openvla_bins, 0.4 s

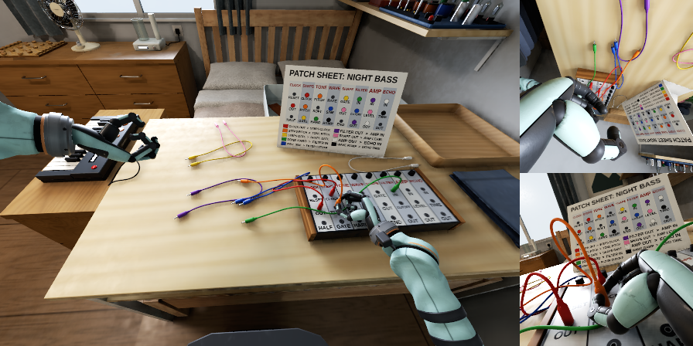R 215 82 539, -79 -9 60, 42 -79 44, 2, tips 18 28 91, 15 47 92, 5 38 53. L -214 -86 381, 59 -61 53, -51 -79 -35, 12, tips 15 -22 90, 14 -57 92, 6 -37 62. Base. Head -3 38. Camera 1319, 1 -67 -74

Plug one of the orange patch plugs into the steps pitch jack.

128 130 130 128 128 128 0 128 128 128 128 128 128 128 128 128 128 128 128 128 128 128 38 128 128 128 128 128 128 128 128 128 128 128 128 128 128
